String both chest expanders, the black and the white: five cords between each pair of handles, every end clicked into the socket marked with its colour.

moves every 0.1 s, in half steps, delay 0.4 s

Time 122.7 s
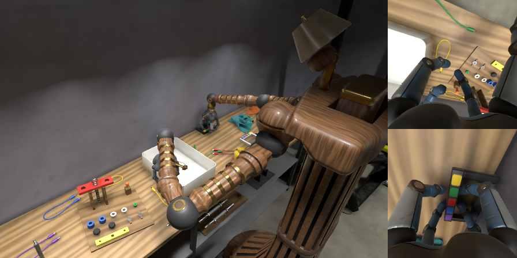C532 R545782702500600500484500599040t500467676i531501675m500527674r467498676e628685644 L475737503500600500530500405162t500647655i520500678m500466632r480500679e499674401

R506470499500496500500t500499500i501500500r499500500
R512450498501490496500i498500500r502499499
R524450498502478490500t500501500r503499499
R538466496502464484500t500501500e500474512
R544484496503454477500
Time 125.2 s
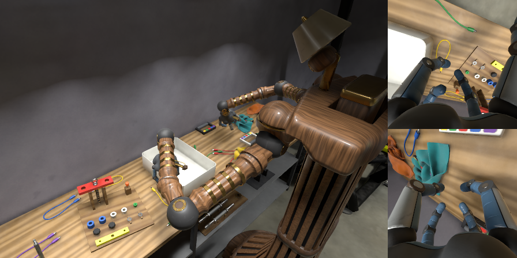C532 R586764700535580549409542496060t500460679i540500679m500540679r460500679e657666659 L475737503500600500530500405162t500647655i520500678m500466632r480500679e499674401

Rt500520499i494502502m500497504r506501502
Rt500542496i499503508m499495508r506502507
Rt500555486i499505510m499496509r501503510
Rt500546483i500504508m499493505r500502508
Rt500527485i492502502r506501503
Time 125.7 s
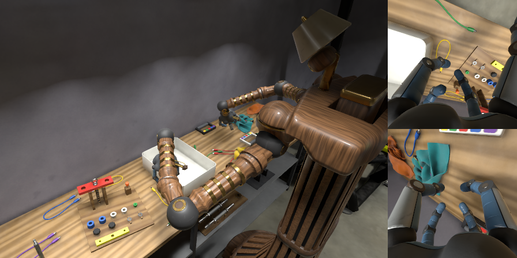C532 R586764700535580549409542496059t500461679i540500679m500540679r460500679e657666659 L475737503500600500530500405162t500647655i520500678m500466632r480500679e499674401

Rt500511492m500494500
Rt500505496i495500499m500499500r506500498
Rt500496503i487499490m500495493r509499491
Rt500485511i494497473m501494475r506498474
Rt500479514i501496453m501496453r501497453
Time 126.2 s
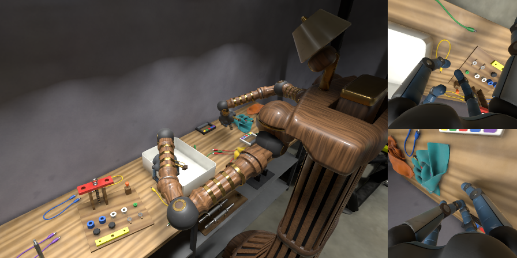C532 R586764700535580549409542496000t500523664i539505690m499534689r462503690e657666659 L475737503500600500530500405162t500647655i520500678m500466632r480500679e499674401

Rt500483511i509496453m501504451r491498454
Ri512498471m501497463r487499470
Rt500491505m500504484
Ri505500497m500505496r495500496
Rm500504498
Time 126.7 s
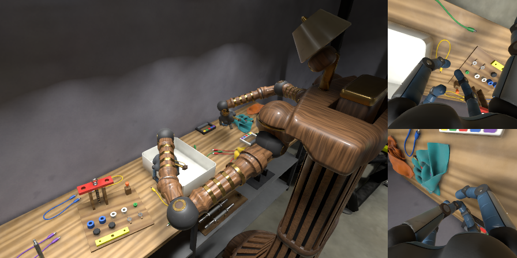C532 R586764700535580549409542496000t500521666i522502662m499533672r479501663e657666659 L475737503500600500530500405162t500647655i520500678m500466632r480500679e499674401

Rr507500502
Rr507500502
Rr507500502
Rr507500502
Rr507500502
